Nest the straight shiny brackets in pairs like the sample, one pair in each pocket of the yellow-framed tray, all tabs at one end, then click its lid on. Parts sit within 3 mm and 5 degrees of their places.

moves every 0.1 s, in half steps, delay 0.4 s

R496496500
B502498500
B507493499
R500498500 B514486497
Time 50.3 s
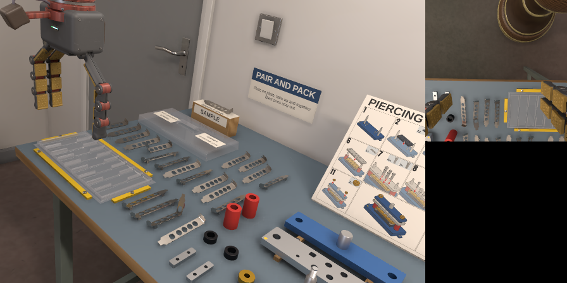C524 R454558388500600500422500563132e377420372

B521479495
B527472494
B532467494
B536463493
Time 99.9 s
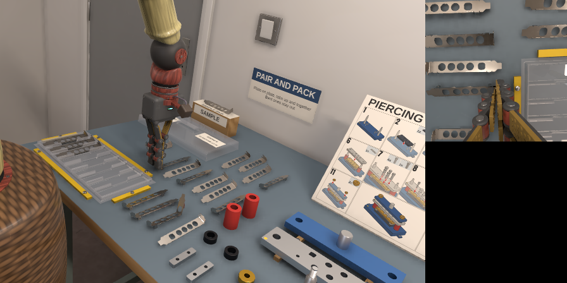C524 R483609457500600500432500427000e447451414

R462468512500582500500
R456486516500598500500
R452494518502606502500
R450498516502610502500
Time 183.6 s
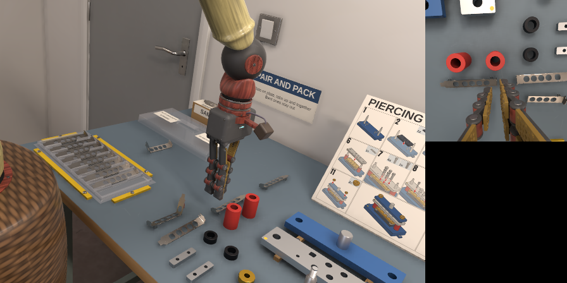C524 R521598418500600500432500427013e459448391

R498540498
R498530498
R496516498
R498504500
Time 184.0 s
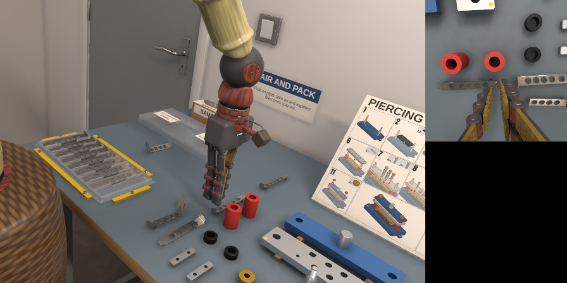C524 R521603418500600500432500427013e461450392

hold
hold
R498496500500500500487
hold
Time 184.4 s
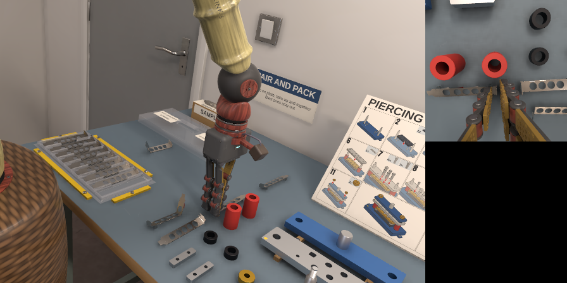C524 R521609418500600500432500427013e465454393

hold
hold
hold
hold
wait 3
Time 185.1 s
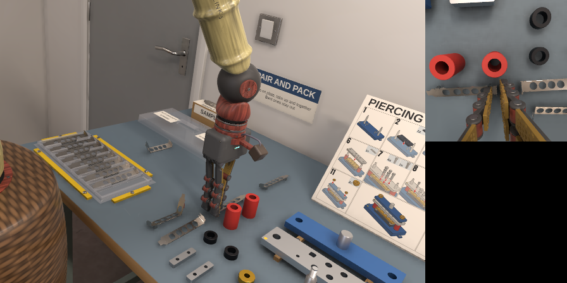C524 R521609418500600500432500427011e465454393

hold
hold
hold
R498484498
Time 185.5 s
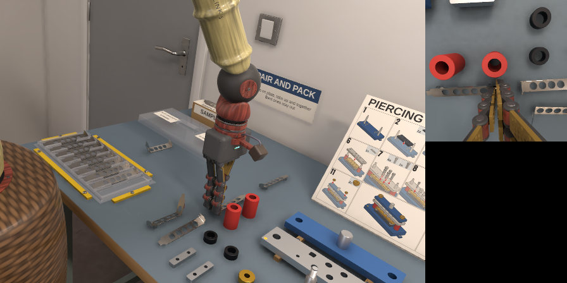C524 R521609418500600500432500427000e465454393

R498466498
R492444502500510498500
R484434506500524500500
R468444516500552500500
R454466526500582500500
R444486531500600500500
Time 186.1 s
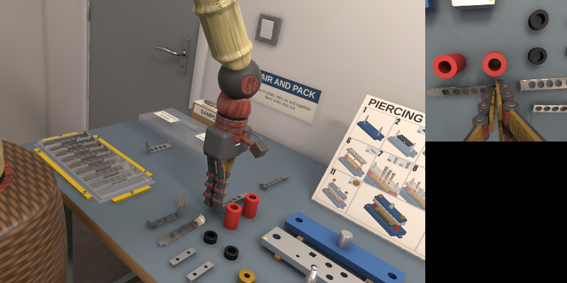C524 R521606418500600500432500427000e464452392

R442496533500606502500
R442498533502608502500
R440498531502610500500
R440496529502608500500
